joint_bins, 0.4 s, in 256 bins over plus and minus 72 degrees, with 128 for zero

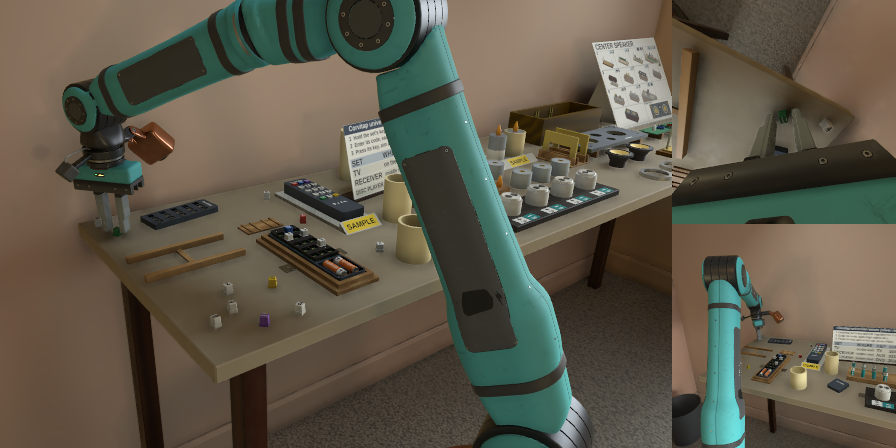R joints -42 21 92 -3 66 74, 649 512 22, 4 -3 -100, 52 86 -1, 23. Camera -440 479 470, 86 -31 -39, -33 -94 3

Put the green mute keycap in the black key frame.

128 128 128 128 127 128 19
